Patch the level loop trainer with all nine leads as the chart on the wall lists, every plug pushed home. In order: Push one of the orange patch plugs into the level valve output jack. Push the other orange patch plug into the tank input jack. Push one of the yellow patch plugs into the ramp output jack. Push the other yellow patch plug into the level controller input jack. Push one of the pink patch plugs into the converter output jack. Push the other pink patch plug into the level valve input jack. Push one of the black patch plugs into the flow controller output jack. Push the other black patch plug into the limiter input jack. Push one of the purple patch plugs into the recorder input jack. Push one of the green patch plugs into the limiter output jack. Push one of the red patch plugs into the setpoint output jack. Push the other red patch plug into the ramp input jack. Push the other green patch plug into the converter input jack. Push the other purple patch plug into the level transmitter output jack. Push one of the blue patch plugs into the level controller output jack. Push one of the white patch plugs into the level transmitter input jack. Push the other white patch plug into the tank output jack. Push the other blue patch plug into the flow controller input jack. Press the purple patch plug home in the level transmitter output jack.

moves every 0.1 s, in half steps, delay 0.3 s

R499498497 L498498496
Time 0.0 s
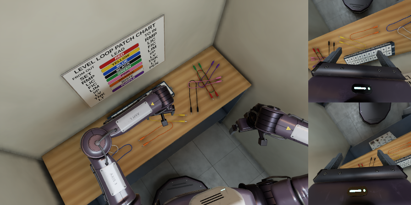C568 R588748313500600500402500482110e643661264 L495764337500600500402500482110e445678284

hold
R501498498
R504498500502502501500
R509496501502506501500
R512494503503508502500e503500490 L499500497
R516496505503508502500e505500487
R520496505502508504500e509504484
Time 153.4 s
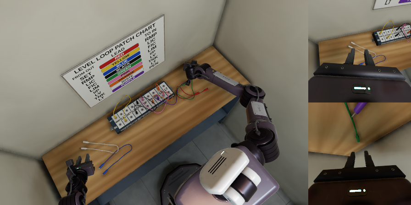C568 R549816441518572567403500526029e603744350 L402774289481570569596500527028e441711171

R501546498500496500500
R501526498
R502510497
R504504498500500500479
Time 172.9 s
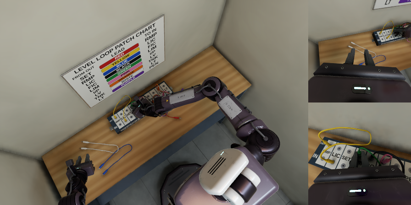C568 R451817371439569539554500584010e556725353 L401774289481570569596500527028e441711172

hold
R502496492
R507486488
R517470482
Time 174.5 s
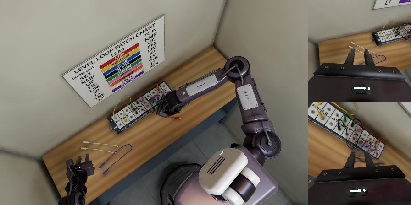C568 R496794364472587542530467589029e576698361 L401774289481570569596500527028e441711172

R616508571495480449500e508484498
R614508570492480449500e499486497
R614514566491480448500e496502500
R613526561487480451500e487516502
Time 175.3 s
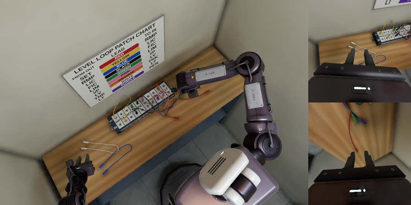C568 R547798390531589534473474593029e584693361 L401774289481570569596500527028e441711171

R546540513492494482500
R528524507496496491500
R516510505
R509504501
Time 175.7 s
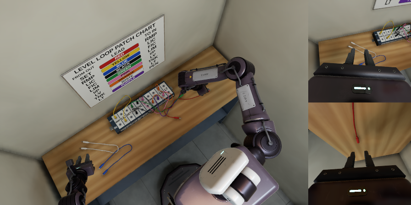C568 R565812397553581527458497591029e577702362 L401774289481570569596500527028e441711171

hold
hold
R503500499
hold
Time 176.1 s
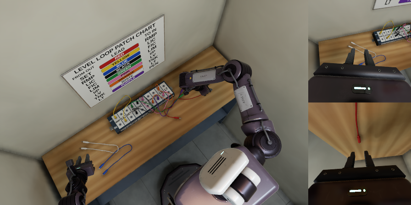C568 R569815399555579526456500590029e576705362 L402774289481570569596500527028e442711171

hold
R501518498500496500493e494520499
R498540499501490498500e495538497
R498552499e496554495
R498556499502496501500e492556493
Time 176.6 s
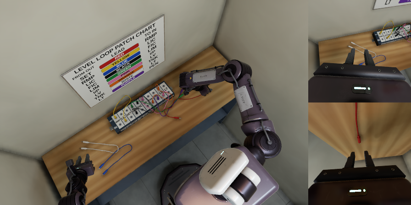C568 R569816399555579527456500590029e576705362 L401774289481570569596500527028e441711171

R503546499e497544494
R503528499e499528495
R503512499e502514497
Re497508498
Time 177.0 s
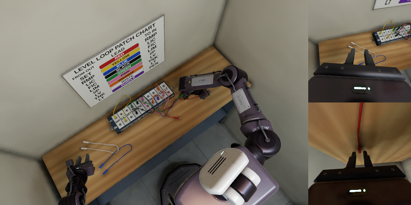C568 R569827399555578530452500588022e575715361 L401774289481570569596500527028e441711171

R501506498499500502478
hold
hold
R503506499
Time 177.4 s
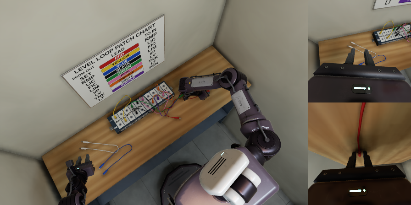C568 R569829399555578530452500588022e575719360 L401774289481570569596500527028e441711171

hold
hold
hold
hold
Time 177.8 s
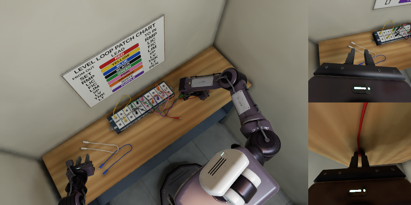C568 R569829398555578530452500588010e575719360 L401774289481570569596500527028e441711172

R513494501500500500500
R525482501
R541472501
R553472500
R559480502
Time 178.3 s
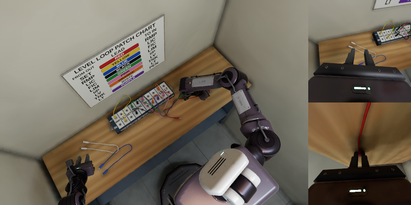C568 R570828399555578530452500588010e576719361 L401774289481570569596500527028e441711172

R563488502e549492503
R562494504e556500500
R562496504e555502497
R563496502e557504494
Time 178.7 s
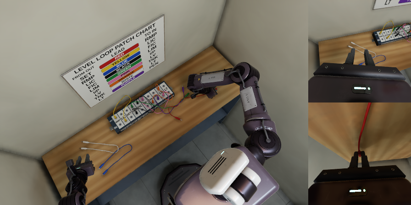C568 R581823399555578530452500588010e586713362 L402774289481570569596500527028e442711171

R562496504e561502491
R565496503e558506487
R565498503e557508485
R562498504
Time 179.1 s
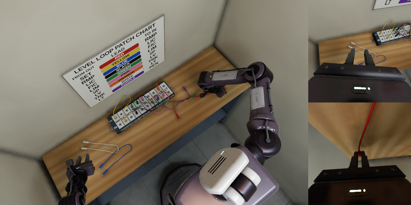C568 R594822400555578530452500588010e600712361 L401774289481570569596500527028e441711171

R562496504e547500483
R562496504e549502480
R561496503e550502478
R550496501e538498483
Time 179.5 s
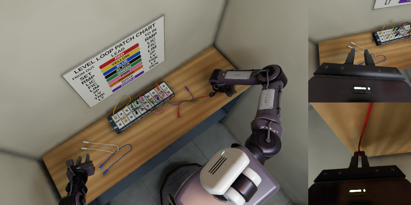C568 R608822401555578530452500588010e613713358 L402774289481570569596500527028e441711171

R535496499
R521498500
hold
R504500500
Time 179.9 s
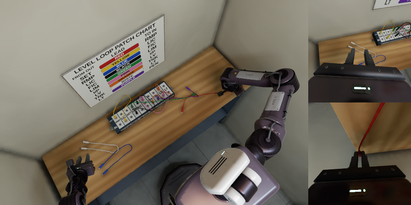C568 R620821401555578530452500588010e624712353 L402774289481570569596500527028e441711172

hold
R504498498
hold
R501496498
